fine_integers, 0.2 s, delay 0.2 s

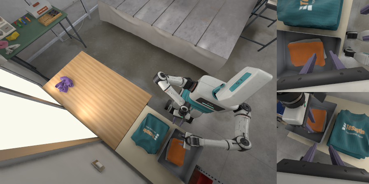R 396 -141 195, 40 18 -90, 18 -98 -12, 52. L 504 -31 132, 5 0 -100, -98 -18 -5, 58. Base. Camera 622 -399 1241, -29 -20 -94, -50 86 -3
39639,-14125,19505,-29078,-2240,-6335,5240,50443,-3101,13214,-23838,19896,-639,5824,0,0,0

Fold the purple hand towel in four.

39650,-14105,19515,-29083,-2242,-6339,5240,51094,-2549,16868,-25779,16744,-1331,5524,-7,0,0
